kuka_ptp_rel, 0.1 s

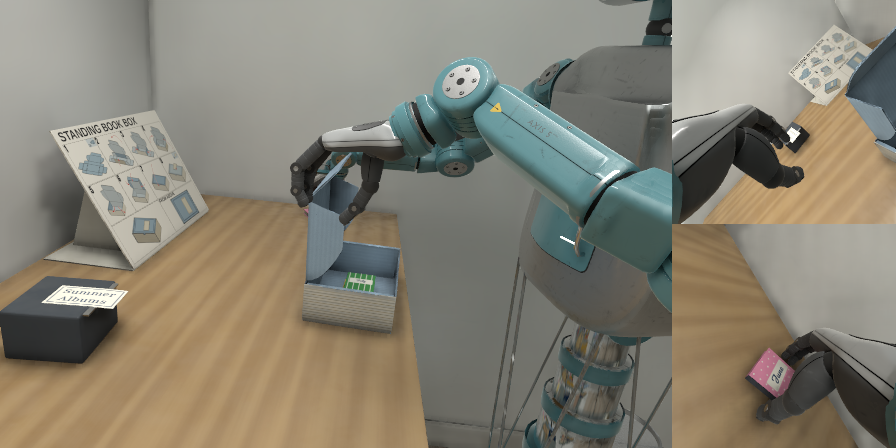R joints 36 42 -17 62 10 -75 69, 516 -581 15, 0 0 -100, 32 -95 0, 78, tips 15 0 125, 21 93 125, 4 93 126. L joints 64 48 -53 117 43 -66 40, 546 161 256, 29 -12 -95, -88 34 -31, 42, tips 15 -18 124, 21 -76 125, 4 -75 126. Torso joints 366. Base. Camera 588 782 439, -8 -94 -32, -99 6 8

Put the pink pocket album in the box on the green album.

R: PTP_REL {A1 0.11, A2 -0.10, A3 -0.01, A4 -0.15, A5 -0.14, A6 -0.10, A7 0.17}
R: GRIP(69.1)
L: GRIP(42.1)
